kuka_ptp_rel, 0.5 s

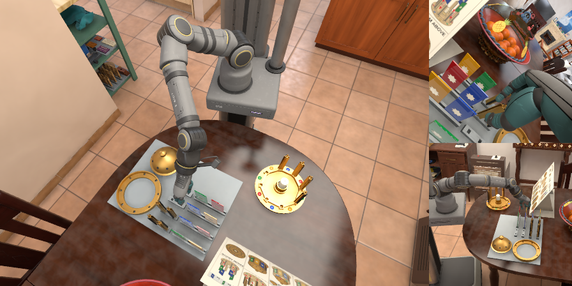R joints 56 55 67 99 -91 44 64, 585 -63 188, -1 0 -100, 97 -24 -1, 13, tips 13 21 104, 13 58 105, 6 37 62. Torso joints 582. Base. Camera 776 93 918, -48 -13 -87, -22 97 -2

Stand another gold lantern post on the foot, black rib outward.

PTP_REL {A1 -2.00, A2 5.83, A3 -1.75, A4 -10.40, A5 1.71, A6 -0.61, A7 -8.55}
GRIP(13.1)
